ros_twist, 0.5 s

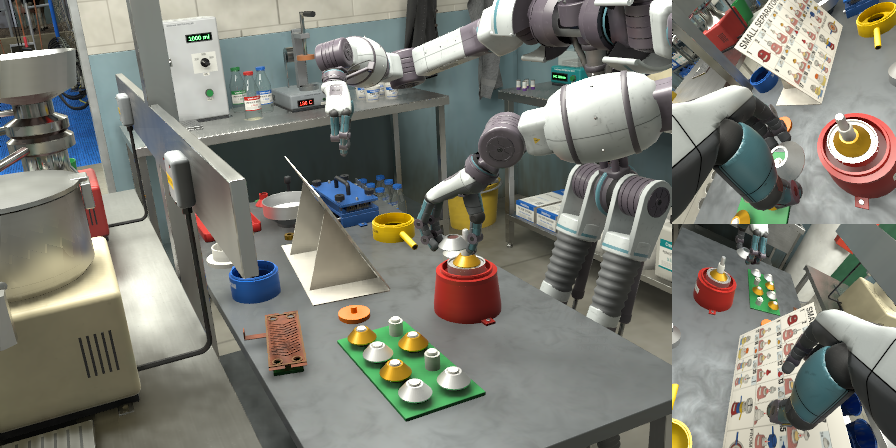R 571 -279 302, 0 0 -100, 50 86 0, 26, tips 22 26 153, 22 90 155, 9 54 92. L 576 245 198, 1 0 -100, -52 86 0, 55, tips 21 -20 153, 33 -95 155, 9 -95 155. Base. Camera 1265 1349 716, -35 -88 -34, -91 40 -9

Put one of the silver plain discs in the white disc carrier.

right_twist: {linear: {x: 0.000, y: 0.000, z: 0.000}, angular: {x: 0.00, y: 0.00, z: 0.00}}
right_gripper: {position: 0.027}
right_thumb: {thumb_x: 0.000, thumb_y: 0.000, thumb_z: 0.000}
right_index: {index_x: 0.000, index_y: 0.000, index_z: 0.000}
right_middle: {middle_x: 0.000, middle_y: 0.000, middle_z: 0.000}
left_twist: {linear: {x: -0.121, y: -0.110, z: 0.061}, angular: {x: 0.01, y: 0.00, z: -0.19}}
left_gripper: {position: 0.040}
left_thumb: {thumb_x: 0.000, thumb_y: 0.000, thumb_z: 0.000}
left_index: {index_x: 0.000, index_y: 0.000, index_z: 0.000}
left_middle: {middle_x: 0.000, middle_y: 0.000, middle_z: 0.000}
cmd_vel: {linear: {x: 0.000, y: 0.000}, angular: {z: 0.000}}
